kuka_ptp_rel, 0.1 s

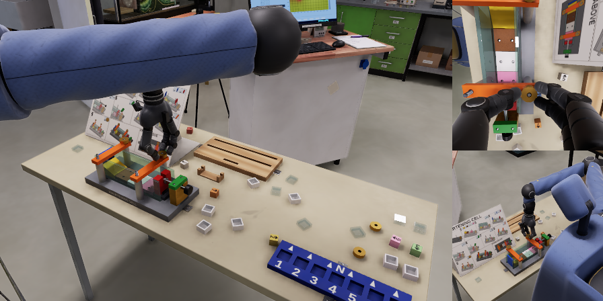R joints 96 48 -105 124 -80 -4 171, 620 -242 135, 3 -1 -100, 99 -10 3, 23, tips 0 -23 176, 15 22 178, -15 23 178. Torso joints 786. Base. Camera -103 -865 727, 75 40 -53, 48 -88 2

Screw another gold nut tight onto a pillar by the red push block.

PTP_REL {A1 1.86, A2 -0.06, A3 -2.29, A4 0.15, A5 1.77, A6 0.59, A7 -6.97}
GRIP(28.4)
SET_thumb({thumb_x 0.0, thumb_y -1.3, thumb_z 0.1})
SET_index({index_x 0.0, index_y 1.8, index_z 0.1})
SET_middle({middle_x 0.0, middle_y 1.7, middle_z 0.1})
